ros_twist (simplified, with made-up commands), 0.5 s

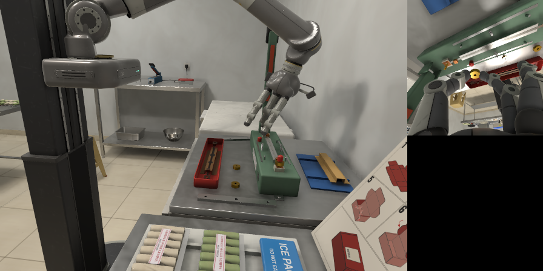R 630 69 146, -29 9 -95, -45 -89 5, 18, tips 0 -22 176, 30 99 175, 0 19 178, -30 99 175. Base. Camera 499 -794 366, -9 94 -32, 99 11 3

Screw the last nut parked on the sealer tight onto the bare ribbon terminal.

twist: {linear: {x: 0.033, y: 0.153, z: -0.036}, angular: {x: 0.01, y: 0.01, z: -0.42}}
gripper: {position: 0.003}
thumb: {thumb_x: 0.000, thumb_y: 0.000, thumb_z: 0.000}
index: {index_x: 0.000, index_y: -0.006, index_z: 0.001}
middle: {middle_x: 0.000, middle_y: 0.000, middle_z: 0.000}
ring: {ring_x: 0.000, ring_y: -0.002, ring_z: 0.001}
cmd_vel: {linear: {x: 0.000, y: 0.000}, angular: {z: 0.000}}
